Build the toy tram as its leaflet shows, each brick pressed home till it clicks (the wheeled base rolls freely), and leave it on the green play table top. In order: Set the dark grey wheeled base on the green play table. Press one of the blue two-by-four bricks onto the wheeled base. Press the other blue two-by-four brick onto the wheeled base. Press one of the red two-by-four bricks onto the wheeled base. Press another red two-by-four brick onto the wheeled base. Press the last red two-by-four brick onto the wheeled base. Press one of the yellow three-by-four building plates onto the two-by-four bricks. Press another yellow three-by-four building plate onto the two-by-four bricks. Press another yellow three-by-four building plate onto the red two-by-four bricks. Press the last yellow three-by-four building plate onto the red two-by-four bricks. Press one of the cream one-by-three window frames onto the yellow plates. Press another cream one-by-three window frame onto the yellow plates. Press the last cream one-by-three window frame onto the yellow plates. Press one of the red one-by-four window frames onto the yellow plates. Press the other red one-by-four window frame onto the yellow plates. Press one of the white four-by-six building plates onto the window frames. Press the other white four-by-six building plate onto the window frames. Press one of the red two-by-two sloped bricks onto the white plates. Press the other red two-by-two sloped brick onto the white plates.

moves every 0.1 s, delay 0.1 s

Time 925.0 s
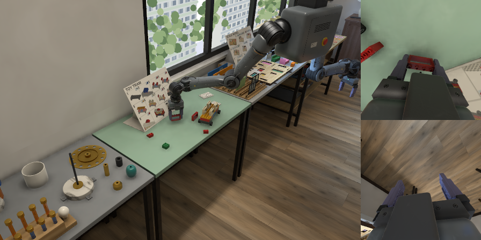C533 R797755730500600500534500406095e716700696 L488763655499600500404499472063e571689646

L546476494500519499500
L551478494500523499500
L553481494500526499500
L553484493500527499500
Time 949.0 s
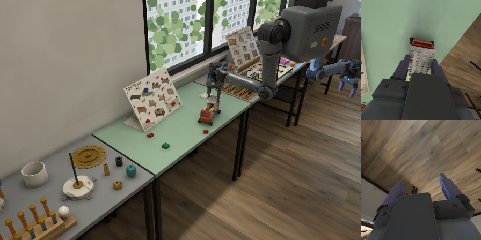C533 R797755730500600500534500406095e716700696 L550742684500600500591500458057e621700633

L500504500
L500503500
hold
hold
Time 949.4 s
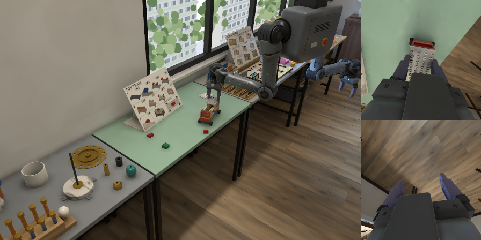C533 R797755730500600500534500406095e716700696 L550744684500600500591500458057e621700632

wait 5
L500501499
hold
L500501499
L499501499
L499502499
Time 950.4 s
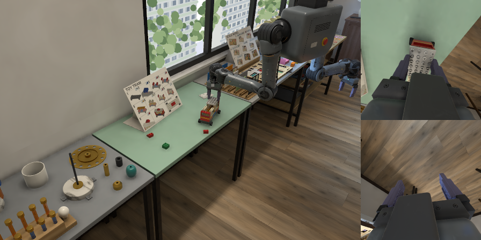C533 R797755730500600500534500406095e716700696 L550744684500600500591500458057e621700631

L500502500
L501502500
L501504499
L502506498
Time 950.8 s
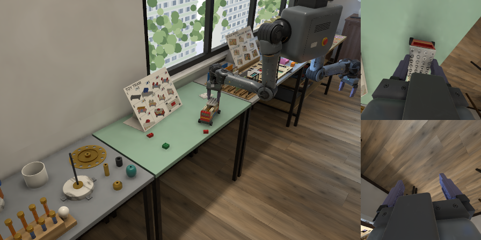C533 R797755730500600500534500406095e716700696 L550745683500600500591500458057e621700631

L503510497
L505513497
L506515496499500499500
L507518495
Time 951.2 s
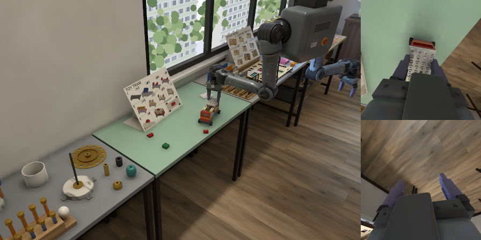C533 R797756730500600500534500406095e716700696 L550745683499600501591501458057e621700630

L508516495
L508516496499500498500
hold
hold
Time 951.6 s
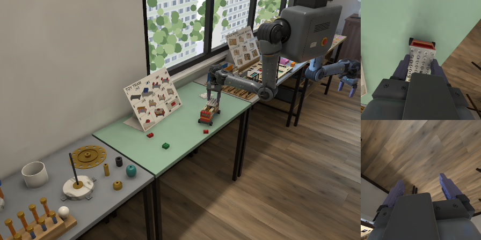C533 R796756730500600500534500406095e716700696 L550746683500600500591501458057e621700629

hold
hold
L504508499
L501501502499500499510
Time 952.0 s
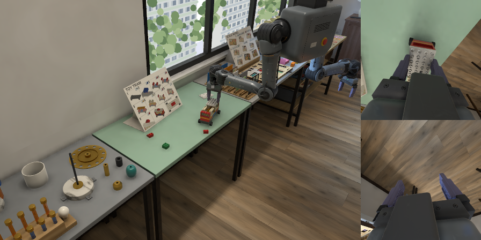C533 R796756730500600500534500406095e716700696 L550746683500600500591501458057e621700629

L501500502
L500500501
hold
hold
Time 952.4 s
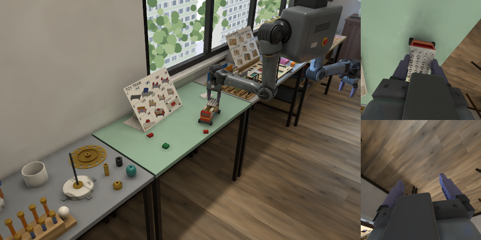C533 R797755730500600500534500406095e716700696 L550746683500600500591500458063e620700630

hold
L500498501500500500510
L500491504
L499485510501502500500
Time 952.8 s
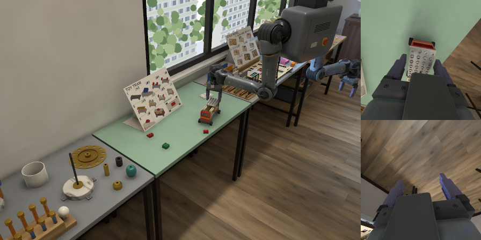C533 R797755730500600500534500406095e716700696 L550746684500600500591500458077e620700630

L497489526501505500500
L496496542500509500500
L495503552499512500500
L495509556500514500500
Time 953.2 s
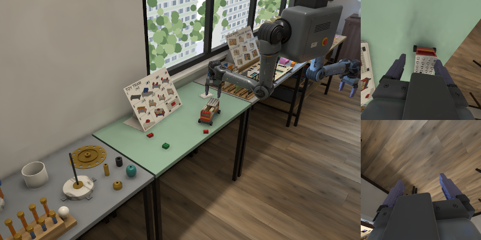C533 R797755730500600500534500406095e716700696 L549742694500600500587500451077e615700637

L495514556501515500500
L495517556501516500500
L495518555500515500500
L495519555500514500500
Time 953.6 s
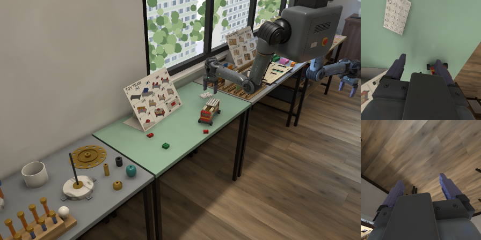C533 R797755730500600500534500406095e716700696 L546747719501600500574499433077e599697649

L496518552501513500500
L496516546501511500500
L497512533501507501500
L498507521501503501500
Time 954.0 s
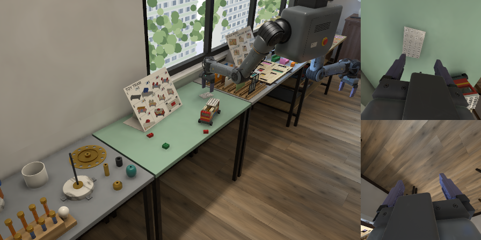C533 R797755730500600500534500406095e716700696 L544755742501600499559499420077e584688664

L500504510501502500500
L501502504
hold
hold
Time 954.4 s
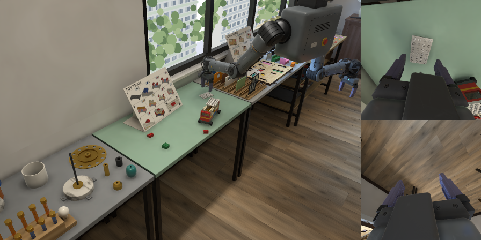C533 R797755730500600500534500406095e716700696 L544757747500600500556500417077e581684669

hold
L495507498
L490516496
L492523497
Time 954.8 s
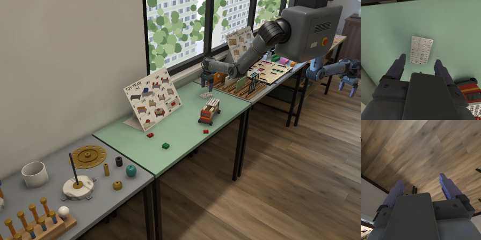C533 R797755730500600500534500406095e716700696 L543758747500600500556500417077e580684669

L497525499500500500488
L500521500
L500513500
L500506500
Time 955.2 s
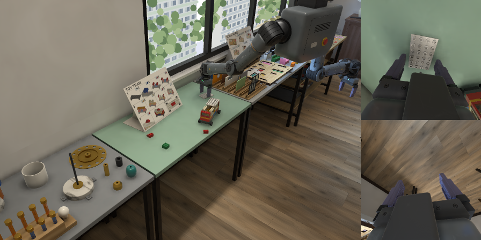C533 R797755730500600500534500406095e716700696 L541768746500600500556500417075e577680672

hold
hold
L500500500500500500460
L500500500500500500460
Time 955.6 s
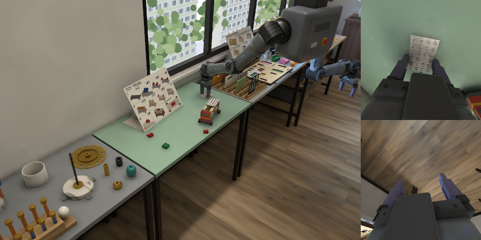C533 R797755730500600500534500406095e716700696 L541770746500600500557500418065e577679673

L500500500500500500490
L500500500500500500490
L500500500500500500490
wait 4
L500489497500499500500
L500477491
